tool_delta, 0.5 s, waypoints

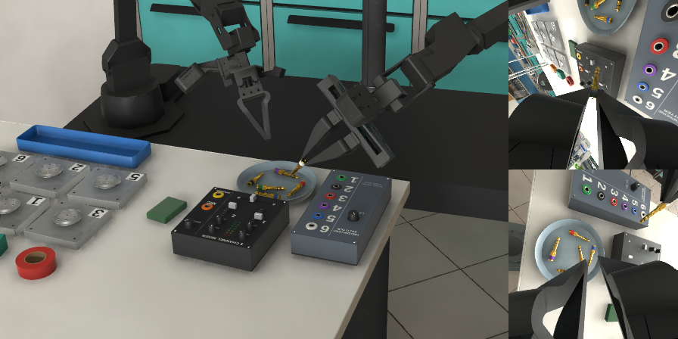R -16 620 1235, 25 85 -47, 0 -48 -88, 14. L 50 599 1104, -78 62 -2, 53 64 -55, 8. Camera 1623, -2 49 87, 100 5 0

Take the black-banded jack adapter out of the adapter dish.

R494465509517468428500 L466528499474507571492
